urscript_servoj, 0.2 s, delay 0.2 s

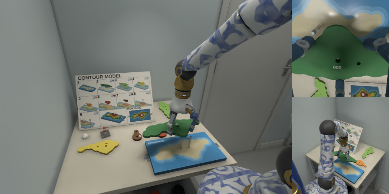R joints -12 12 9 122 -3 46 -41, 401 126 130, 0 0 -100, 45 89 0, 94, tips 0 -54 147, 42 26 147, -55 30 146. Torso joints 519. Base. Camera -49 376 529, 86 -21 -46, -23 -97 1
servoj([-0.2094, 0.2135, 0.1580, 2.1309, -0.0438, 0.8003, -0.7134])
rq_move(86)
set_thumb([0.000, -0.054, 0.147])
set_index([0.042, 0.026, 0.147])
set_middle([-0.055, 0.030, 0.146])
set_torso([0.519])
set_base([0.000, 0.000, 0.0000])

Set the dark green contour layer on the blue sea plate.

servoj([-0.1348, 0.1469, 0.1342, 2.2857, -0.0271, 0.7100, -0.8515])
rq_move(113)
set_thumb([-0.001, -0.038, 0.145])
set_index([0.020, 0.020, 0.143])
set_middle([-0.023, 0.013, 0.143])
set_base([0.000, 0.000, -0.0006])
